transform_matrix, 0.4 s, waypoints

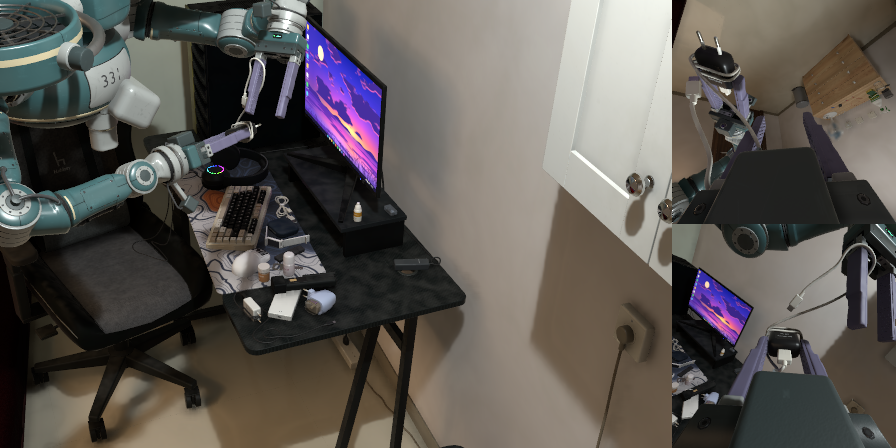R 335 81 1400, 33 95 0, 86 -29 42, 41. L 411 59 1479, 4 -64 -77, 99 -5 10, 50. Camera 1054 -1221 2156, -31 78 -54, 92 38 3
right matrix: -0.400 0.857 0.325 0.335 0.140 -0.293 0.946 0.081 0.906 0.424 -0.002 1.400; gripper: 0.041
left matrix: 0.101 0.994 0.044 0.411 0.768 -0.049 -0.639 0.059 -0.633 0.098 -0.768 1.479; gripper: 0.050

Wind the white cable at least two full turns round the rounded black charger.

right matrix: -0.205 0.911 0.357 0.317 0.155 -0.330 0.931 0.078 0.966 0.246 -0.074 1.335; gripper: 0.032
left matrix: 0.257 0.944 0.207 0.423 0.916 -0.170 -0.362 0.081 -0.307 0.283 -0.909 1.463
